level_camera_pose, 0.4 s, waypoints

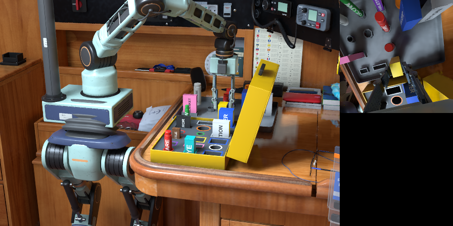R 193 634 1864, 0 100 0, 96 0 -27, 42. Base. Camera 720, 0 34 94, 100 1 0
R548658716500600500596500473042 B500500500

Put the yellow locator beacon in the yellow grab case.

R548658716500600500596500474026
